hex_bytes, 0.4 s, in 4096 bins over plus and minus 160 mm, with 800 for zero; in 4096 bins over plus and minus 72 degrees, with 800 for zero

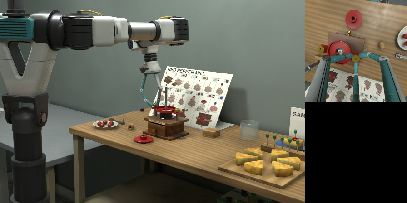R 18 431 1908, 12 99 -11, -48 15 86, 22, tips 0 -18 199, 15 8 199, -15 9 199. Base. Camera 566, 0 21 98, 100 -1 0

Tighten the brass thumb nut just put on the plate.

8048088028007FED24F46800800800800800800800800800800800800
